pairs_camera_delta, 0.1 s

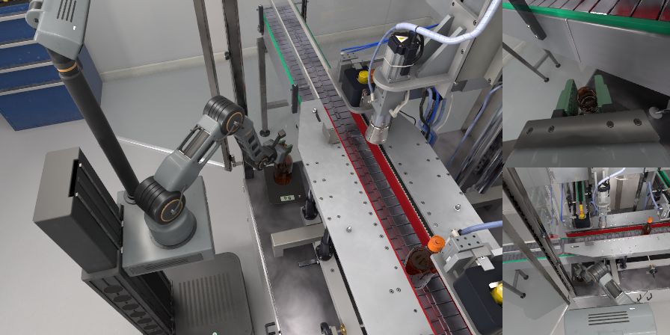R 144 -87 1524, 65 -29 70, 72 51 -46, 29. Camera 2019, -6 -62 -78

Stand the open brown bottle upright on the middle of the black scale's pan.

position x=-1 y=+0 z=-1 rotation rx=+0.0 ry=+0.0 rz=+0.1 grip=-29
